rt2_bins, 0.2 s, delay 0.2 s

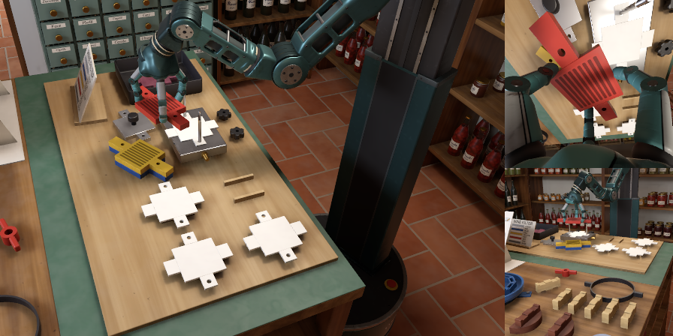R 501 -311 165, 1 -1 -100, -47 88 -1, 94, tips 0 -60 153, 43 25 152, -48 28 152. Base. Camera 1082 557 856, -55 -52 -65, -72 69 6

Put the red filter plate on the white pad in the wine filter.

0 103 128 126 127 128 107 120 128 128 128 128 128 128 128 128 128 128 128 128
